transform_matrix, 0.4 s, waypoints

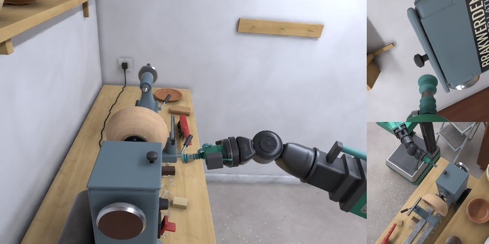R 262 666 353, 1 98 -21, -17 -20 -96, 40. Camera -235 717 744, 86 -8 -51, -5 -100 8
matrix: 0.985 -0.174 0.008 0.262 -0.044 -0.202 0.978 0.666 -0.168 -0.964 -0.207 0.353; gripper: 0.040

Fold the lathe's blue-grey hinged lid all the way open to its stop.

matrix: 0.984 -0.177 0.007 0.262 -0.037 -0.168 0.985 0.667 -0.173 -0.970 -0.172 0.345
